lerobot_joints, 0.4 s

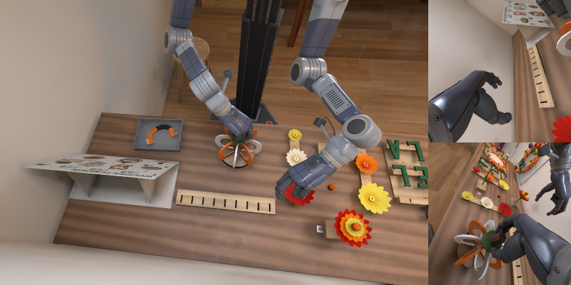R joints 5 33 -46 78 48 -73 -44, 450 71 181, 1 0 -100, 13 99 0, 35, tips 15 22 124, 24 72 125, 6 72 125, -10 40 66, -22 39 59. L joints 11 33 18 74 36 -79 -86, 614 285 242, 40 5 -92, -58 79 -21, 71, tips 15 -4 124, 24 -90 125, 6 -89 125, -10 -40 66, -21 -39 60. Torso joints 754. Base. Camera 834 150 908, -39 -18 -90, -34 94 -4
{"right_j1.pos": 5.2, "right_j2.pos": 32.8, "right_j3.pos": -46.0, "right_j4.pos": 77.9, "right_j5.pos": 47.7, "right_j6.pos": -73.1, "right_j7.pos": -43.5, "right_grip.pos": 37, "right_thumb_x.pos": 14.7, "right_thumb_y.pos": 21.6, "right_thumb_z.pos": 124.1, "right_index_x.pos": 24.3, "right_index_y.pos": 72.0, "right_index_z.pos": 125.3, "right_middle_x.pos": 6.2, "right_middle_y.pos": 71.8, "right_middle_z.pos": 125.1, "right_ring_x.pos": -9.9, "right_ring_y.pos": 40.4, "right_ring_z.pos": 66.0, "right_little_x.pos": -21.5, "right_little_y.pos": 39.0, "right_little_z.pos": 59.2, "left_j1.pos": 11.0, "left_j2.pos": 33.4, "left_j3.pos": 18.0, "left_j4.pos": 74.0, "left_j5.pos": 35.7, "left_j6.pos": -78.9, "left_j7.pos": -85.8, "left_grip.pos": 74, "left_thumb_x.pos": 15.3, "left_thumb_y.pos": -3.7, "left_thumb_z.pos": 124.2, "left_index_x.pos": 24.1, "left_index_y.pos": -89.7, "left_index_z.pos": 125.5, "left_middle_x.pos": 6.3, "left_middle_y.pos": -89.4, "left_middle_z.pos": 125.2, "left_ring_x.pos": -9.9, "left_ring_y.pos": -40.1, "left_ring_z.pos": 66.1, "left_little_x.pos": -21.4, "left_little_y.pos": -39.4, "left_little_z.pos": 59.5, "t1.pos": 754.0, "forward.pos": 0.0, "left.pos": 0.0, "turn_left.pos": 0.0}

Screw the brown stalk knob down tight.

{"right_j1.pos": 0.0, "right_j2.pos": 44.0, "right_j3.pos": -45.8, "right_j4.pos": 61.2, "right_j5.pos": 65.8, "right_j6.pos": -83.2, "right_j7.pos": -73.7, "right_grip.pos": 37, "right_thumb_x.pos": 14.8, "right_thumb_y.pos": 21.7, "right_thumb_z.pos": 124.2, "right_index_x.pos": 24.2, "right_index_y.pos": 72.1, "right_index_z.pos": 125.3, "right_middle_x.pos": 6.3, "right_middle_y.pos": 71.8, "right_middle_z.pos": 125.1, "right_ring_x.pos": -10.0, "right_ring_y.pos": 40.2, "right_ring_z.pos": 65.7, "right_little_x.pos": -21.2, "right_little_y.pos": 39.1, "right_little_z.pos": 59.1, "left_j1.pos": 11.0, "left_j2.pos": 33.2, "left_j3.pos": 18.0, "left_j4.pos": 74.4, "left_j5.pos": 35.7, "left_j6.pos": -79.0, "left_j7.pos": -85.7, "left_grip.pos": 73, "left_thumb_x.pos": 15.5, "left_thumb_y.pos": -3.9, "left_thumb_z.pos": 124.2, "left_index_x.pos": 24.1, "left_index_y.pos": -89.5, "left_index_z.pos": 125.5, "left_middle_x.pos": 6.3, "left_middle_y.pos": -89.3, "left_middle_z.pos": 125.2, "left_ring_x.pos": -9.9, "left_ring_y.pos": -40.1, "left_ring_z.pos": 66.4, "left_little_x.pos": -21.2, "left_little_y.pos": -39.4, "left_little_z.pos": 59.7, "t1.pos": 754.0, "forward.pos": 0.0, "left.pos": -0.1, "turn_left.pos": 0.0}
